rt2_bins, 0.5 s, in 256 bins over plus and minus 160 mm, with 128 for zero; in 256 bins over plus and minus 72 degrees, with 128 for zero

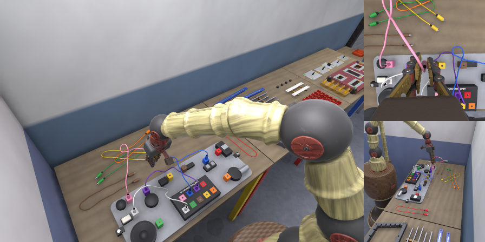R 537 287 1008, 26 7 -96, 25 -97 0, 12. Base. Camera 31 411 1755, 64 -31 -70, -38 -92 6

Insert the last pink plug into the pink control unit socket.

0 45 77 115 127 133 133 242 128 128 128
